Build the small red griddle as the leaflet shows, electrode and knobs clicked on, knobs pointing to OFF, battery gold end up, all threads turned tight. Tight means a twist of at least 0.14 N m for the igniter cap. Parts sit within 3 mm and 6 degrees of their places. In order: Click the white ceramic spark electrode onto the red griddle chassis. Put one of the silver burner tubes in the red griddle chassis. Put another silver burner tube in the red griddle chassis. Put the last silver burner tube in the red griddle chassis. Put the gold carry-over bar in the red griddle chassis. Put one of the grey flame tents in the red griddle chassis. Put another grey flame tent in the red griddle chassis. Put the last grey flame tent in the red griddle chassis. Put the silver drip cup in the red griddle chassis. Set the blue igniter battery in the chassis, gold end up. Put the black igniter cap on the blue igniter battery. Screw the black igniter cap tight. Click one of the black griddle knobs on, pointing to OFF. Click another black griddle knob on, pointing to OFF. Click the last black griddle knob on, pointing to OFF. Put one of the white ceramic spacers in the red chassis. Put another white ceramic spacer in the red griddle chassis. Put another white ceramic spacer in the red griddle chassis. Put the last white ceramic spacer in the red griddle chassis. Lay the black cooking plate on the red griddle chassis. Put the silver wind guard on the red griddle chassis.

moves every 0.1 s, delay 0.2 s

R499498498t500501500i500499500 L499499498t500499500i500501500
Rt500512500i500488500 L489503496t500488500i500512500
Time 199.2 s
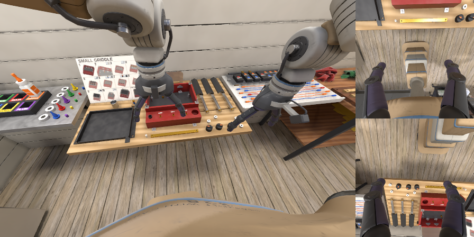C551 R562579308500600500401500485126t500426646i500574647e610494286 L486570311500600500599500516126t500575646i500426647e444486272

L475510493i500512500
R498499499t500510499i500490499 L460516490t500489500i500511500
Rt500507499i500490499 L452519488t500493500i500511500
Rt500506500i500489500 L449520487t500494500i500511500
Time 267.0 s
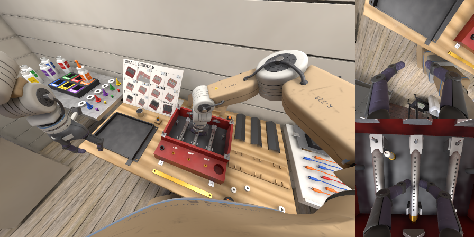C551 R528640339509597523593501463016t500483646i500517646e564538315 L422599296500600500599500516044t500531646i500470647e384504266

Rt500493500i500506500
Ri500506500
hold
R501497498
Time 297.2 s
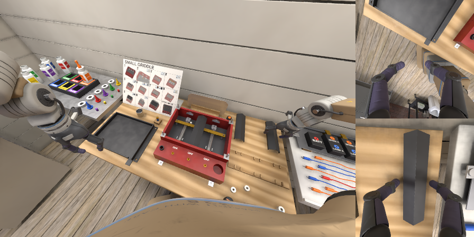C551 R641649342509597524593500463065t500459646i500540646e630544283 L422599296500600500599500516044t500531646i500470647e383504266

R499499498
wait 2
Rt500505500i500495500
hold
Rt500505500
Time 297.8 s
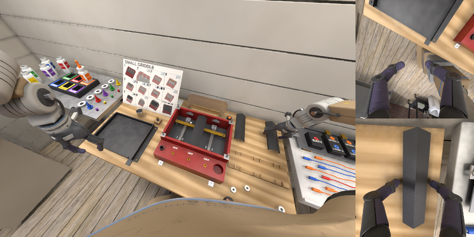C551 R641649342510597524593500463064t500459646i500540646e630544283 L422599296500600500599500516044t500531646i500470647e384504266

Rt500505500i500495500
Rt500505500i500495500
Rt500505500i500495500
R499499499t500510498i500485498
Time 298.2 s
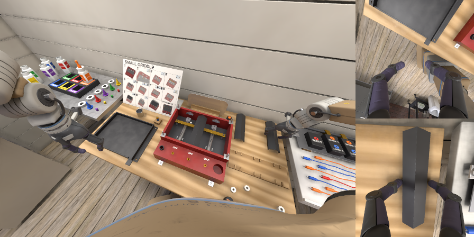C551 R641649342510597524593500463054t500466646i500537646e630544283 L422599296500600500599500516044t500531646i500470647e384504266

Rt500524493i500464489
Rt500536484i500448475
Rt500537483i500447473
Rt500538483i500446472
Rt500530487i500452476
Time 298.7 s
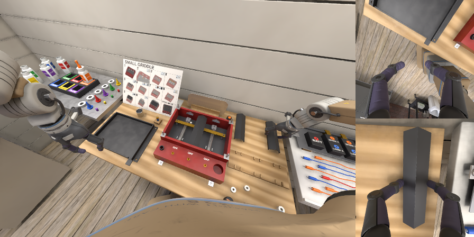C551 R641648342510596525593500463038t500475643i500530645e630544283 L422599296500600500599500516044t500531646i500470647e384504266

Rt500531486i500452475
Ri500451474
hold
R499497498
R499481498
R500463499
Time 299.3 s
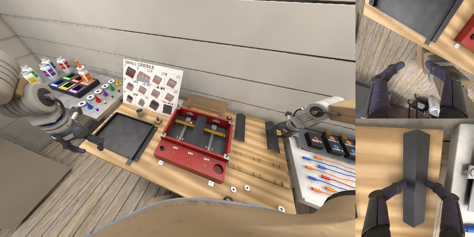C551 R641648342510597524593500463038t500475644i500529645e630543283 L422599296500600500599500516044t500531646i500470647e384504266

R499447499
R498442498
R497439499
R493442498
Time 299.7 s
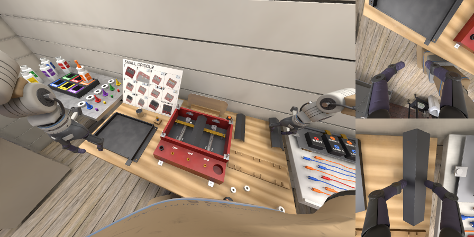C551 R640633342509596524593500463038t500475644i500529646e634537276 L422599296500600500599500516044t500531646i500470647e383504266

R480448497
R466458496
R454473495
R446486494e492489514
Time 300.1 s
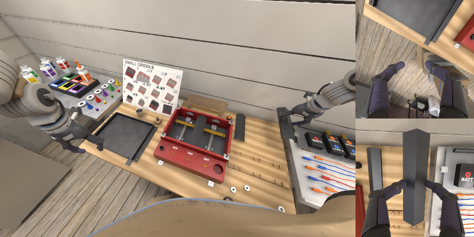C551 R633610341509596525593500463038t500475644i500529646e635532272 L421599296500600500599500516044t500531646i500470647e383504266

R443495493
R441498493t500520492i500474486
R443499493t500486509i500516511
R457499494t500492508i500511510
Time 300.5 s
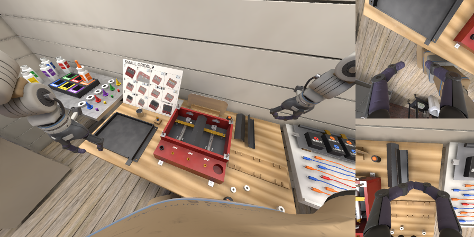C551 R614607339510596525593500463000t500493637i500503636e632528279 L422599296500600500599500516044t500531646i500470647e384504266

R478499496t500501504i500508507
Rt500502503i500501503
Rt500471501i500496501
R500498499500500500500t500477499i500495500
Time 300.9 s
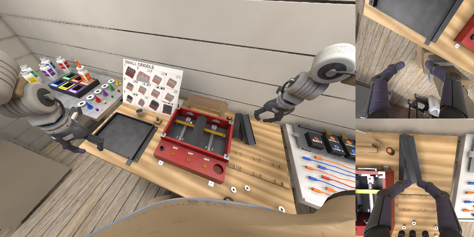C551 R601607338510597524593500463006t500489647i500512647e629527284 L422599296500600500599500516044t500531646i500470647e384504266

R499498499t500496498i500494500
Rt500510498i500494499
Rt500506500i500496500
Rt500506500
